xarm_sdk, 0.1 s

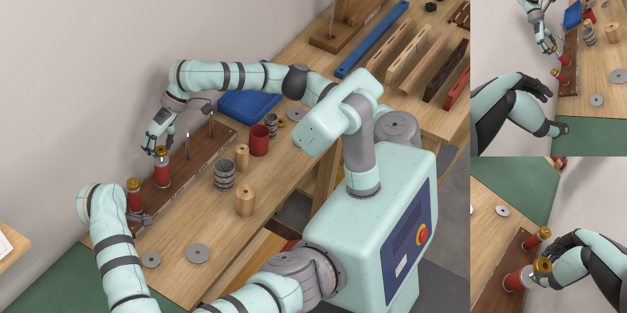R 613 21 159, 0 0 -100, 25 97 0, 26, tips 13 20 104, 18 58 105, 3 59 105. L 487 303 252, 0 0 -100, -64 77 1, 49, tips 12 -9 105, 18 -70 106, 3 -70 105. Base. Camera -168 884 1350, 38 -58 -72, -82 -57 3
right.set_servo_cartesian([613.4, 21.2, 158.5, 179.9, -0.2, 165.5])
right.set_gripper_position(272)
right.move_thumb(12.9, 20.1, 104.3)
right.move_index(18.3, 58.3, 105.5)
right.move_middle(3.3, 58.8, 105.3)
left.set_servo_cartesian([487.4, 302.9, 251.7, 179.7, 0.0, -139.9])
left.set_gripper_position(517)
left.move_thumb(12.4, -8.7, 104.6)
left.move_index(17.7, -70.3, 105.7)
left.move_middle(3.1, -70.3, 105.5)
base.move(0.0, 0.0, 0.0)

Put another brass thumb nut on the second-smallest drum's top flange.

right.set_servo_cartesian([618.7, 17.2, 153.8, 180.0, 0.0, 165.3])
right.set_gripper_position(120)
right.move_thumb(13.8, 32.0, 102.3)
right.move_index(17.7, 49.9, 103.6)
right.move_middle(3.6, 55.5, 104.4)
left.set_servo_cartesian([487.3, 303.1, 251.6, 179.6, 0.0, -139.9])
left.set_gripper_position(521)
left.move_thumb(12.5, -8.4, 104.6)
left.move_index(17.7, -70.5, 105.7)
left.move_middle(3.1, -70.5, 105.5)
